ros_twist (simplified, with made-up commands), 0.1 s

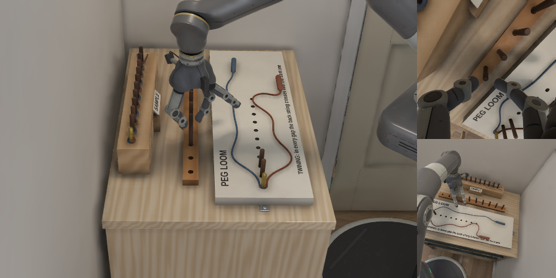R 533 462 909, 0 -1 -100, -22 -97 1, 26, tips 0 -26 176, 30 124 157, 0 24 178, -30 125 157. Base. Camera -327 1425 1862, 50 -60 -62, -76 -65 2

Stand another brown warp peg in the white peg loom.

twist: {linear: {x: -0.003, y: 0.003, z: -0.036}, angular: {x: 0.00, y: 0.00, z: 0.00}}
gripper: {position: 0.025}
thumb: {thumb_x: 0.000, thumb_y: 0.014, thumb_z: 0.008}
index: {index_x: 0.000, index_y: 0.000, index_z: 0.000}
middle: {middle_x: 0.000, middle_y: -0.019, middle_z: 0.001}
ring: {ring_x: 0.000, ring_y: 0.000, ring_z: 0.000}
cmd_vel: {linear: {x: 0.000, y: 0.000}, angular: {z: 0.00}}
